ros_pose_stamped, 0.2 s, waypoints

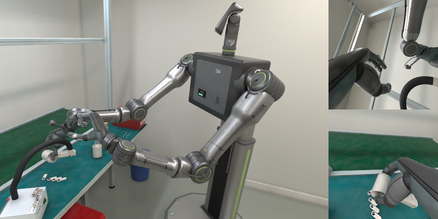R 894 -259 118, 35 24 -91, 36 -93 -11, 62, tips 18 17 148, 28 96 149, 8 96 149, -12 49 68, -26 48 61. L 787 -34 360, 87 -48 -10, 28 66 -70, 48, tips 18 -23 148, 28 -89 149, 7 -89 149, -12 -48 79, -26 -47 71. Camera 829 779 731, -45 -82 -35, -88 46 7
right_pose: {position: {x: 0.8943, y: -0.2591, z: 0.1184}, orientation: {x: -0.962, y: -0.168, z: -0.197, w: 0.092}}
right_gripper: {position: 0.0619}
right_thumb: {thumb_x: 0.0175, thumb_y: 0.0166, thumb_z: 0.1481}
right_index: {index_x: 0.0279, index_y: 0.0964, index_z: 0.1492}
right_middle: {middle_x: 0.0076, middle_y: 0.0963, middle_z: 0.1490}
right_ring: {ring_x: -0.0115, ring_y: 0.0488, ring_z: 0.0681}
right_little: {little_x: -0.0256, little_y: 0.0482, little_z: 0.0615}
left_pose: {position: {x: 0.7865, y: -0.0343, z: 0.3595}, orientation: {x: -0.099, y: 0.736, z: -0.401, w: 0.536}}
left_gripper: {position: 0.0480}
left_thumb: {thumb_x: 0.0180, thumb_y: -0.0230, thumb_z: 0.1478}
left_index: {index_x: 0.0280, index_y: -0.0887, index_z: 0.1492}
left_middle: {middle_x: 0.0074, middle_y: -0.0888, middle_z: 0.1488}
left_ring: {ring_x: -0.0119, ring_y: -0.0480, ring_z: 0.0788}
left_little: {little_x: -0.0258, little_y: -0.0469, little_z: 0.0713}

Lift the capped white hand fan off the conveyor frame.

right_pose: {position: {x: 0.9045, y: -0.2451, z: 0.1685}, orientation: {x: -0.963, y: -0.080, z: -0.198, w: 0.165}}
right_gripper: {position: 0.0471}
right_thumb: {thumb_x: 0.0203, thumb_y: 0.0554, thumb_z: 0.1389}
right_index: {index_x: 0.0270, index_y: 0.0771, index_z: 0.1465}
right_middle: {middle_x: 0.0065, middle_y: 0.0767, middle_z: 0.1440}
right_ring: {ring_x: -0.0124, ring_y: 0.0495, ring_z: 0.0668}
right_little: {little_x: -0.0252, little_y: 0.0483, little_z: 0.0613}
left_pose: {position: {x: 0.7835, y: -0.0449, z: 0.3658}, orientation: {x: -0.080, y: 0.727, z: -0.393, w: 0.558}}
left_gripper: {position: 0.0481}
left_thumb: {thumb_x: 0.0177, thumb_y: -0.0225, thumb_z: 0.1482}
left_index: {index_x: 0.0279, index_y: -0.0883, index_z: 0.1494}
left_middle: {middle_x: 0.0074, middle_y: -0.0884, middle_z: 0.1491}
left_ring: {ring_x: -0.0120, ring_y: -0.0479, ring_z: 0.0791}
left_little: {little_x: -0.0253, little_y: -0.0471, little_z: 0.0711}
